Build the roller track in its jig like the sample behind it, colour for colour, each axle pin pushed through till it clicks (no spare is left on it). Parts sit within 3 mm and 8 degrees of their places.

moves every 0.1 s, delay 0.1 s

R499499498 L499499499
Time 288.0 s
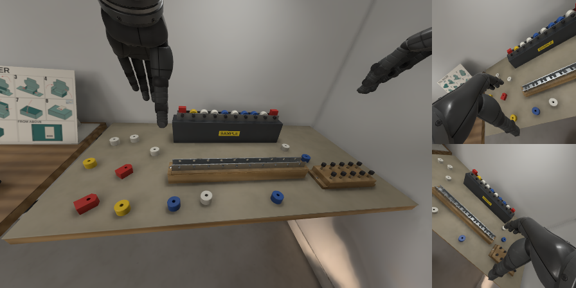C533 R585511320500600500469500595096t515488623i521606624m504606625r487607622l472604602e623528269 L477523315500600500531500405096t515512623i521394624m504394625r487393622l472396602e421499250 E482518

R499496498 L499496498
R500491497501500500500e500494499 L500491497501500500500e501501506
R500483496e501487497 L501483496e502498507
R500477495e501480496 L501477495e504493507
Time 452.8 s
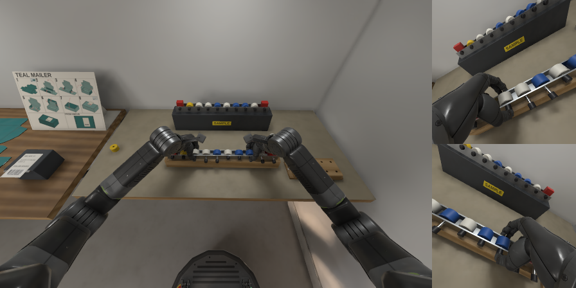C547 R537627354479598501501500600037t515520624i523572625m506573624r490540561l479540555e593611273 L476627355521598500499500400037t516480624i525427625m507427624r491460559l479461554e410606281 E500545

Rt506549477m500477491r500500497l500500498 Li497525492m498524490r499499498l500499498
Rt506550477l500500498
hold
Rt502528492i499486496m499488496 L500499500t502473492i498513497m499513496
R500498499t499500500i499500500m499500500r500500501l500500501 L500499499t499500500i499500500m501500500r500500501l500501501
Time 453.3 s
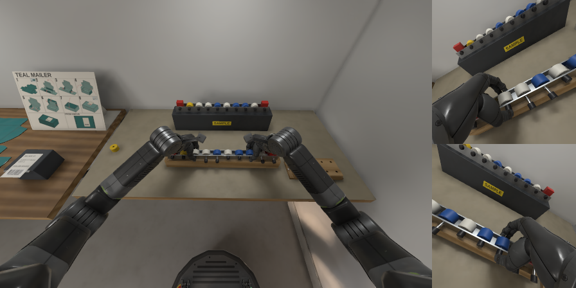C547 R537627354479598501502500600037t515519624i523571625m507572624r491540558l479540552e593611273 L476627354521598499499500400037t515480624i524427625m506427624r490460557l479460552e410606281 E500545

Rt500499500i500501500m500501500 L500500498t500501500i500499500m501499500
R500499498t500499500i500502500m500501500 L500500497t500501500i500498500m501499500
R500499497t500499500i500502500m500502500 Lt500501500i500498500m500498500
R500499496t500499500i500502500m500502500 L500499496t500502500i500498500m500498500
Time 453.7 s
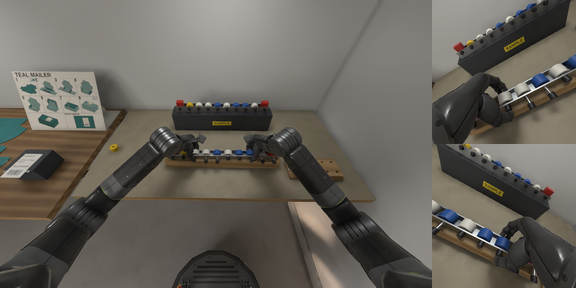C547 R537627354479598501502499600043t515516624i524574625m506574624r491540559l479540553e593611273 L476627354521598500499500400043t515482624i524425625m507425625r490460558l478461552e410607280 E500545

R500498495t500493499i500509500m500509500r500500502l500500502 L500499495t500508500i500491500m500492500r500500502l501500502
R500498495t500490500i500516500m500517501 L500498495t500512500i499484500m499485500r500500504
R500494495t501489500i500518500m501520500r500500502 L500494495t500512500i499482500m499480500l500500504
R500489496i500508500m500509500r500500502l500500502 L499488496t500507500i500492500m500490500r500500502l500500503
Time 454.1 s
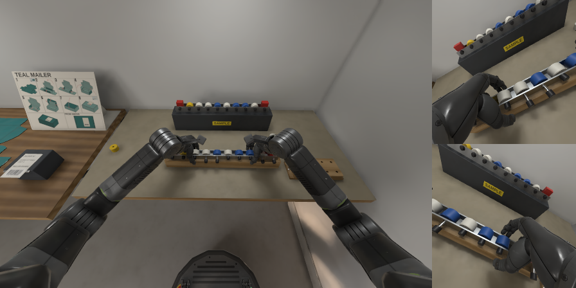C547 R537626352479598501501499600064t514508624i524587625m506588625r491540561l478540555e594611272 L476627353521598500499500400065t515492624i523411625m506412625r490460561l479461554e409607279 E500545

R503485497499500497500t500497500i500499500m500499500 L503485497i500501500m500501500r500500502l501501503
R508486497499500493500i500497500r500500502l500500502 L509486498i500505500r500500502l501500502
R515490498500499488500r500500502l500500502 L517490498500499500500m500504500r500500502
R522495498500499484500 L524494499r500500502l500500501
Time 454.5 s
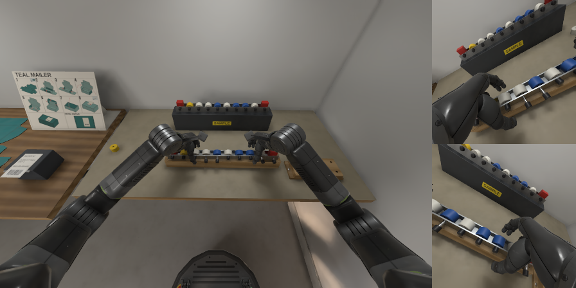C547 R539622351485599500501500600072t515503624i524590625m506591625r491540563l478540557e594609274 L479622352521598500499500400073t515497624i523409625m506409625r490460563l479461558e410606281 E500545

R524500499500499483500r499501502l501499502 L526501499r500500502l500500501
R519507499499500486500 L521507499501499500500r500500502l500500501
R511511499500500491500t500501500l500499501e506496499 L513512499
R503513498r500500501 L506513499
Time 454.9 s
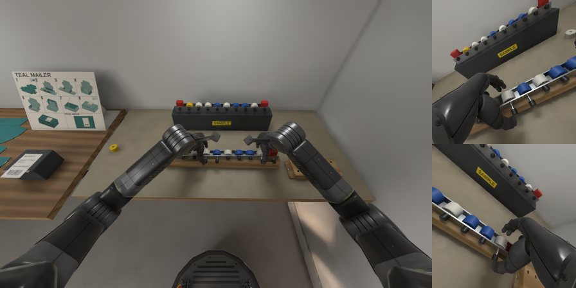C547 R548623351505600500501500600072t515503624i524590625m506590625r490540566l479539559e597605276 L487624352521598501501501400072t515497624i523410625m506410625r490460566l479461559e417607284 E500545

R500510498 L501510499
R499505499
hold
hold
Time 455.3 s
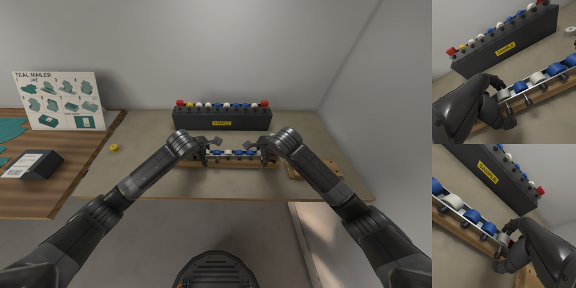C547 R549627351507600500500500600071t515504624i524590625m506590625r490540566l478539560e598605275 L488627352521598501501501400072t515497624i523410625m506410625r490460566l479461559e418609283 E500545

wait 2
R499499499t500503500i500497500m500497500 L499499498t500497500i500503500m500503500e497497502
R499500499500499500500t500505500i500495500m500495500 Lt500495500i500505500m500505500e497497502
Rt500505500i500495500m500495500 Lt500495500i500505500m500505500
Rt500505500i500495500m500495500 L500498499t500495500i500505500m500505500
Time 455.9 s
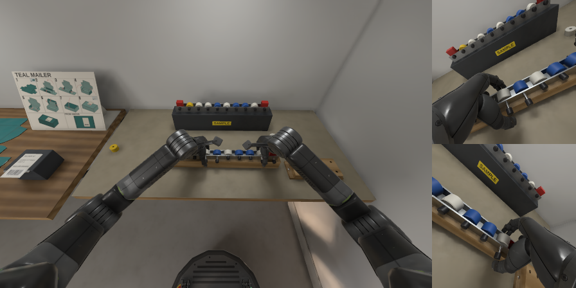C547 R548627351507600500500500600066t515506624i524587625m506588625r490540566l478539560e598605275 L488627352521598501501501400066t515494624i523413625m506413625r490460566l479461559e417608283 E500545

R500499500t500504500i500495500m500495500 L500498501t500495500i500505500m500505500
R500499501500501500500t500499500i500495500m500495500 L500498502499501500500t500496500i501500500m500500501
R499499502t500499500i501500500m500495500 L500498503t500499500i501500500m500501500
R499499503t500508500i500498500m500498500r500500499 L499498503t501485499i500506500m500506499r500500499l500500499
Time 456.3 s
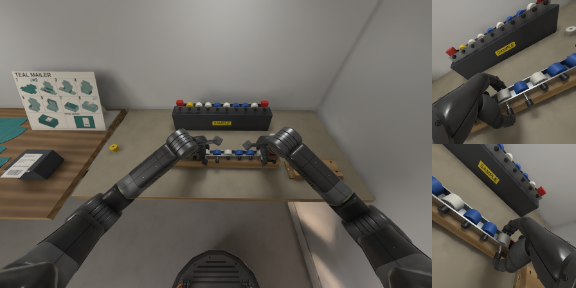C547 R548627352507600500500500600059t515508624i524582625m506582625r490540566l478539560e598605275 L488627352521598500500500400059t515491624i523417625m506417626r490460566l479461559e418608284 E500545

R499499504t502527497i499490499m500492498r500500497l501500498 L499498505500501500500t502466494i499516498m500516496r500500497l501500498
R500498505t504546489i498480497m500484495 L499498506t505448483i498524495m499523493l501500497
R500498505t505555480i498475494m499476491r500500497l501501497 L499498506t505445480i498524494m499523492r500500497
Rt505547482i498476494m499477492r500500497 Lt506444478i498526494m499525492r500500497l501499497
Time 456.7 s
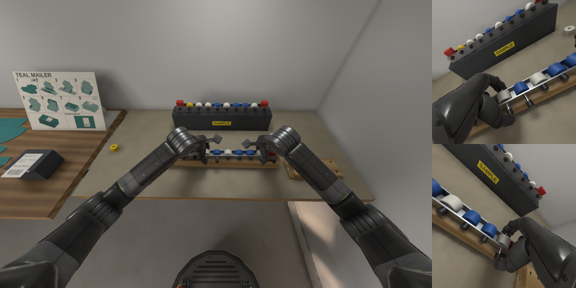C547 R548627353507600500500500600046t515516624i524577625m506577624r490540564l479539558e597605276 L488627353520598499499499400052t515489624i524422625m506422625r490460564l479461557e418607285 E500545

Rt505546479i497470491m499472490r500500497l501500498 Lt506454479i497529492m499527490r500500497
R500498502r500500497l500500498 Lr500500497l500500498
R500498502t506547478l500500498 L499498502t506453478m500526490r500500497l500500498
Rt506549477i497473491m500475490r500501497l500500498 Lt507452477l500500498
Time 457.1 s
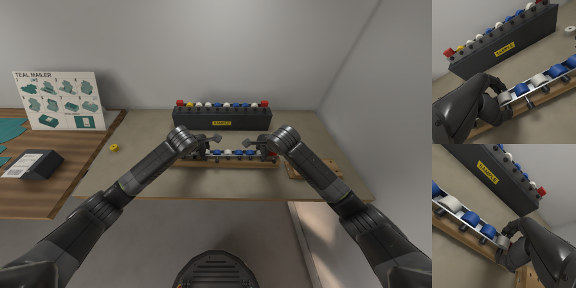C547 R548627354507600500500500600037t515520624i524572625m505572624r490540561l479540555e597605276 L488627354521598499499499400037t514479624i523427625m505427624r490460560l479460554e418607285 E500545

hold
Ri498475491r500501498l500501498 Li498526491r500499498l500499499
hold
Rt502528492i498487497m499487496 L499498500t503473492i498513497m500513496r500499500
R499499499t499500500i499500500m499500500r500500501l500499501 L500499498t499500500i499500500m499500500r500501501l500501501
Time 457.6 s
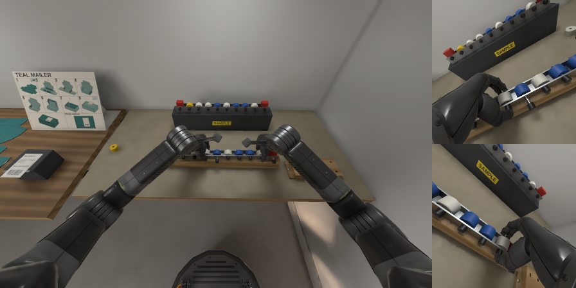C547 R548627354507600499501500600037t515519624i525572625m507572625r490541557l478541552e597605276 L488627354521598499499499400037t515479624i524427625m506427625r490459557l479460552e418607285 E500545

R499499498t500499500i499501500m500501500 Lt500501500i499499500m500499500
R500499497t500499500i500502500m500502500 L500499497t500501500i500499500m500499500
R500499496500500500500t500499500i499502500m500502500 Lt500501500i500499500m500499500
R499499496t500498500i499502500m500502500 L499499496t500502500i500498500m500498500
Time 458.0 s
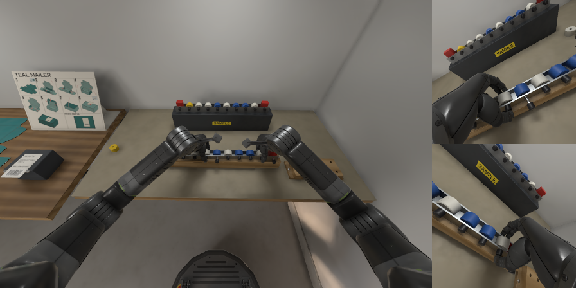C547 R548627353507600500500500600043t515517624i524575625m506574625r490541558l478540553e597605276 L488627354521598499499500400042t514482624i524425625m506424625r491460558l478461553e418607285 E500545

R499498496t500493500i500508500m500508500r500500502l501500502 L499499495t500508500i500492500m500492500r500500502l501500502
R500498495t500490500i500515500m501515500r500499504l500500503 L499498495t501512500i500485500m501485500r500500505l501501503
R500494495t500489500i500518499m501520499r500499504l500500503 L500494496t501512500i500481499m501481499l500500504
R500488496i500508500m500509500r500500504 L500488496i500491500m500491500l500500503
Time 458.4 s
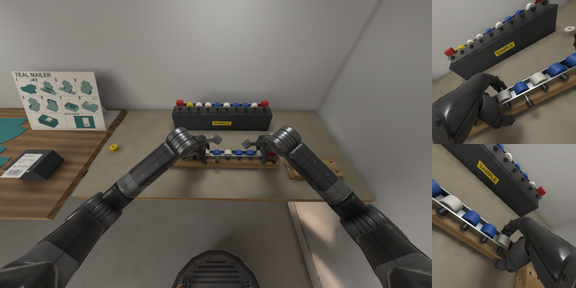C547 R548627352507600500500500600064t514508625i523587626m506587625r490540561l478540555e597605275 L488627352521598499499500400064t515491624i524412626m506412625r491460562l479461555e418607284 E500545

R503485497500500503500i501500500m500499500r500501503l501500502 L503485497i500501500m500501500r500500502l500500503
R511486498500500507500r500500502 L508486498t500501500i500505500r500500502
R520490498500500512500i500498500r500500502l500500502 L517490498l500500502
R528494498501501516500t500501500l500500502 L525494498501499500500r499500502
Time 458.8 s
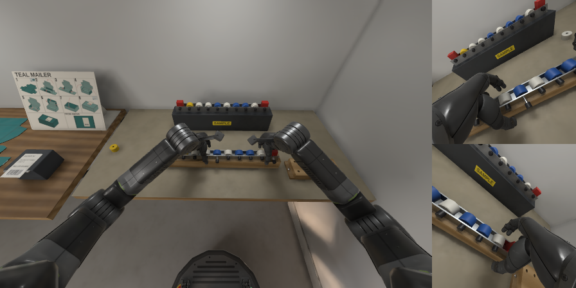C547 R551622351501600500500500600072t515503625i524591625m507590625r490540565l479539558e600604275 L490622352521598500499500400072t515497624i524409625m506409625r491460564l479461559e419606286 E500545

R529500498501501516500 L526501499m500501500r499499501
R523506499501501513500 L521508499
R513511500500500509500 L513512499
R505513500 L504513499
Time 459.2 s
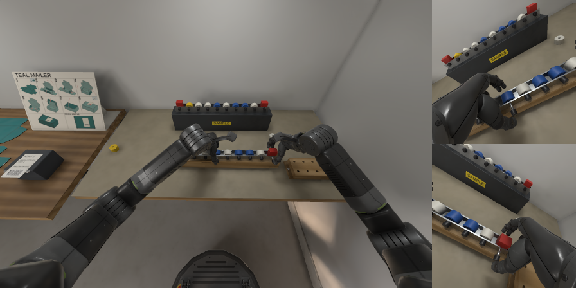C547 R560623351481598501501500600071t515504625i524590625m507590625r490541566l479539559e607604265 L499623352520598500500500400072t515497624i524410625m506410625r490460566l478461560e426607288 E500545

R500511499 L500510499
hold
hold
hold
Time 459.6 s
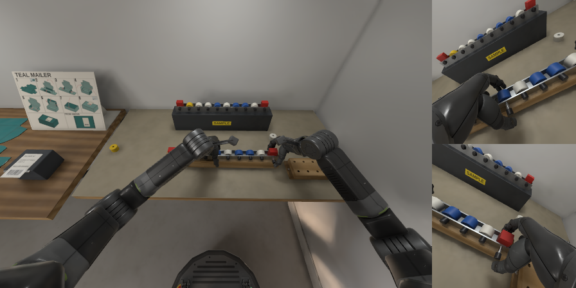C547 R561627351479598500501500600071t515504625i524590625m507590625r490541566l479539559e608605262 L500627352521598500500500400072t515497624i524410625m506410625r490460566l478461560e427608287 E500545

Rt500502500i500497500m500497500 L499499498500499500500t500497500i500504500m500503500
R499499498t500504500i500495500m500495500 Lt500495500i500506500m500505500
R499499498501500500500i500495500m500495500 Lt500495500i500506500m500505500
R499499499t500504500i500495500m500495500 L499499500t500495500i500506500m500505500
R499498501t500504500i500495500m500495500 L499499501t500496500i500501500m500505500
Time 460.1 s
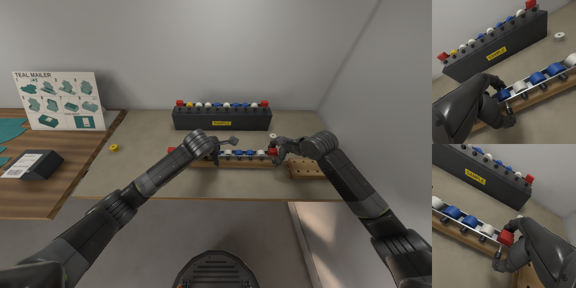C547 R561627351479598501501499600063t515507625i524585625m507585625r490541566l479539559e608605262 L500627351521598501501500400062t515492624i524415625m506415625r490460566l478461560e427608287 E500545

R498498502t500504500i500495500m499500500 L499499502t500496500m500499500
R498498503t500499500i500499500m499500500 L498499503500501499500t500495500i500503500m500502500
R499498504t501514499i500495500m500494499r500500499l500500499 L498498504t501478497i499512499m500510498r500500498l501500498
R499499505t503533494i499485498m500484496r500500497l500500498 L498498505500501500500t503459490i498521497m499520495r500500497l501500497
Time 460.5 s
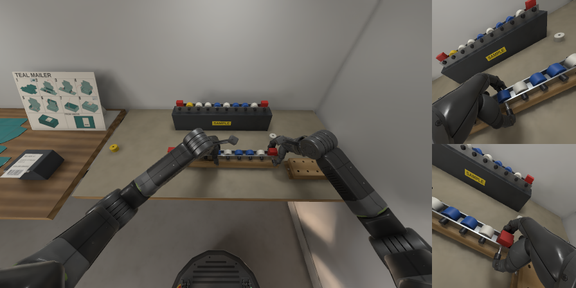C547 R560627352479598501501499600060t514507624i524582625m506583625r490541566l479539559e608605262 L500627352521598500500500400058t515491624i524418625m506417625r490460566l478461560e428608287 E500545

R499499505t505551484i498477495m500477493l501500497 L498499506t505445480i498526494m499524492
R499498505t505554481i498476494m499478493r500500497 L498499506t505449481r500500497l501500497
Rt505546480i497470491m499472490r500500497l501501498 Lt505455479i498530491m500528490r500500497
R499498502t505546479l500500498 Ll501499498
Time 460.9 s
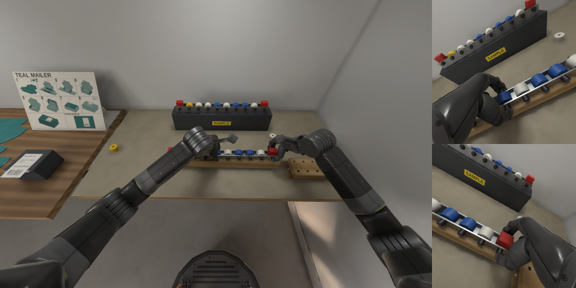C547 R560627353479598501501500600038t515522624i523574625m506574624r491541562l479540556e607605264 L500627354521598499499499400037t515477624i524425625m506425624r490460562l479461556e428608288 E500545

Rt506547478r499500497l500500498 L499498502t505454478m499526490r500499497l500500498
Rt506549477i498474492l500500498 Lt505452477i496526492m498524491l500500498
Rm500477491r500501497l500501498
Lr500499498l500499498
